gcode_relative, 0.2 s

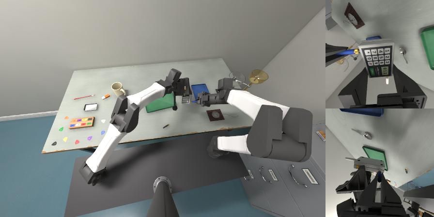R 357 -294 154, 48 62 -62, -87 22 -44, 9. L 437 -257 133, 28 -77 -57, 47 63 -62, 65. Camera 19 -12 729, 49 -9 -87, -18 -98 0

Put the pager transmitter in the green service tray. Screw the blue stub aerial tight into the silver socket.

T1 G91 G1 X-0.4 Y0.8 Z-0.5 A7.3 B11.5 C-9.8 S6.6
T2 G91 G1 X0.4 Y0.4 Z0.0 A0.0 B0.0 C0.0 S54.5
